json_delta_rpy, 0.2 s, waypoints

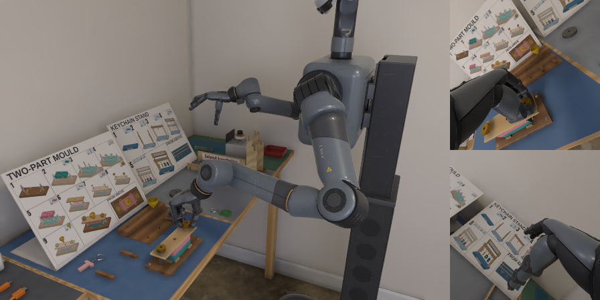R 589 -101 273, 49 13 -86, 83 22 50, 96, tips 17 -13 122, 29 106 123, 6 107 125, -18 107 121. L 388 353 70, 0 0 -100, -100 -8 0, 15, tips 19 -29 123, 25 -60 124, 6 -61 124, -14 -43 56. Camera -160 1156 682, 43 -83 -36, -89 -46 1

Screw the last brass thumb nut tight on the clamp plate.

{"right": {"position": {"x": 0.0, "y": 0.2, "z": 0.0}, "thumb": {"thumb_x": -0.1, "thumb_y": 0.1, "thumb_z": 0.0}, "index": {"index_x": 0.0, "index_y": -0.1, "index_z": 0.0}, "middle": {"middle_x": 0.0, "middle_y": -0.1, "middle_z": 0.0}, "ring": {"ring_x": 0.0, "ring_y": -0.1, "ring_z": 0.0}}, "left": {"position": {"x": 0.0, "y": 1.0, "z": -0.1}, "rotation": {"roll": 0.0, "pitch": 0.0, "yaw": -2.0}, "grip": 0.01, "thumb": {"thumb_x": -0.7, "thumb_y": -36.0, "thumb_z": -16.0}, "index": {"index_x": -2.0, "index_y": 19.9, "index_z": -8.9}, "middle": {"middle_x": 0.0, "middle_y": 17.6, "middle_z": -9.0}, "ring": {"ring_x": 0.1, "ring_y": -0.1, "ring_z": 0.0}}}
